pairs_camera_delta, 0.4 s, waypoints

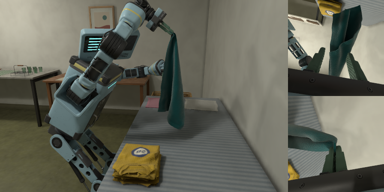R 139 -334 1070, 78 63 3, 60 -72 -34, 3. L 160 -124 1391, -17 53 -83, 98 4 -18, 50. Base. Camera 1388, -1 -96 -29

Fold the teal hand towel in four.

R: position x=-1 y=-1 z=+0 rotation rx=+0.0 ry=+0.1 rz=-0.2 grip=-3 | L: position x=+0 y=+0 z=+0 | base forward=-12 left=+50 turn_left=-0.3
